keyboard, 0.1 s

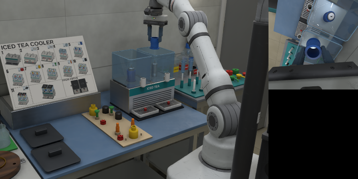R 111 338 1623, 1 100 -1, -90 1 44, 45. Camera 691, 1 35 94, 100 -2 0

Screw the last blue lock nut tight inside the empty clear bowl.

> d3 f15 w12 q7 x10
